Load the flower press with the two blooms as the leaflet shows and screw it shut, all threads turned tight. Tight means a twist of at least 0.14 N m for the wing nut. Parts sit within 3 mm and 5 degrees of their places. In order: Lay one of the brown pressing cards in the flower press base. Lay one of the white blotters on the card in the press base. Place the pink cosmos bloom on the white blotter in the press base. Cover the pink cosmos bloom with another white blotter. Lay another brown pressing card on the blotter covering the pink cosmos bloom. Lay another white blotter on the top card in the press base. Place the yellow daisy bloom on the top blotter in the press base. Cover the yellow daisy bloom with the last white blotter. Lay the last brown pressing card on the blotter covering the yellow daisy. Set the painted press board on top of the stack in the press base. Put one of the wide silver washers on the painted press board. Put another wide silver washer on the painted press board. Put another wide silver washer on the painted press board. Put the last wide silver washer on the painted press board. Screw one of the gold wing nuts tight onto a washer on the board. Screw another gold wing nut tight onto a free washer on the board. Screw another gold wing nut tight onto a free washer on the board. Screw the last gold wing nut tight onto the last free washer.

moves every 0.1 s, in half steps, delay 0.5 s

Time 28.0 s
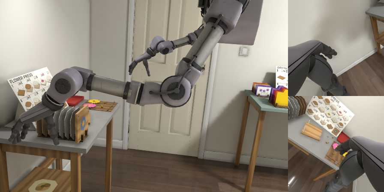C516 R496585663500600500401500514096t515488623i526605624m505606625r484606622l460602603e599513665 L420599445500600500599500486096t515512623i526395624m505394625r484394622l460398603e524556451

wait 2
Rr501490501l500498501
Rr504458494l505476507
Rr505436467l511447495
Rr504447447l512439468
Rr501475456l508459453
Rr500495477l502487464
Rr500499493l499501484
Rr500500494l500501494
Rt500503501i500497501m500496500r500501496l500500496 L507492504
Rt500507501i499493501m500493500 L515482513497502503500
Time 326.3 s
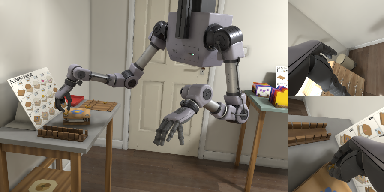C516 R395631610515598513422520441014t516533625i522561626m505561625r489540566l473537560e480591648 L529610478491596472584522549096t515512623i526395624m505394625r484394622l460398603e612602548

R502498501
hold
hold
R499512498500510500500
R499524498500526500500
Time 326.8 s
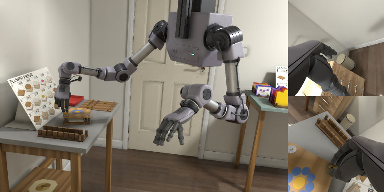C516 R396631611498598520506520402014t516533625i522561626m505561625r489540566l473537560e468581646 L528610478491596472584522549096t515512623i526395624m505394625r484394622l460398603e612602548

R501524498501558498500
R499514498500588500500
R496506499500610500500
R494504498500618500500
R494502498500626500500
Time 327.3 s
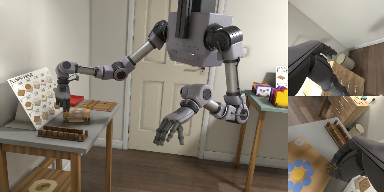C516 R396632611494598519526520406014t516533625i522561626m505561625r489540566l473537560e466580644 L528610478491596472584522549096t515512623i526395624m505394625r484394622l460398603e612602548

R494500500502626501500
R493500502502626501500m500499500
R493502502501628502500
R495502505501628502500t500501499
R496500505502626501500t500502499m500498499
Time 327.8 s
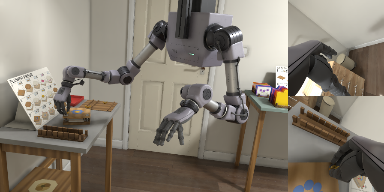C516 R396635610510598518453520414015t515532625i522561626m505562625r489540566l473537560e476588649 L528610478491596472584522549096t515512623i526395624m505394625r484394622l460398603e612602548

R496500507502626499500
R498500508502624499500
R500500508504628499500
R502500507504622499500
R503498505502612499500t501502500
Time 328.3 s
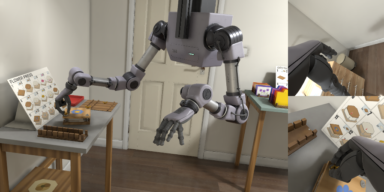C516 R395635610520598498402520504015t515531625i522561626m505562626r489540566l473537560e484593640 L528610478491596472584522549096t515512623i526395624m505394625r484394622l460398603e612602548

R503496505502586499500
R501490502502516501500t501502500m500498500
R499482498500448500500
R499482496500402500500m500499500
R497484495500384500500t501500500m500501500
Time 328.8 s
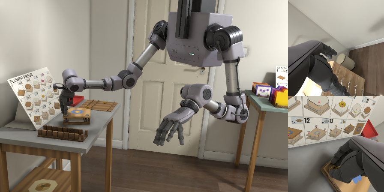C516 R394635611508598481460521589015t514531624i522561626m505561625r489540566l473537560e477586625 L528610478491596472584522549096t515512623i526395624m505394625r484394622l460398603e612602548

R500490494500376500500t500499500
R502496492500376500500
R504500493500374500500
R504500495498376499500
R503498497498378499500
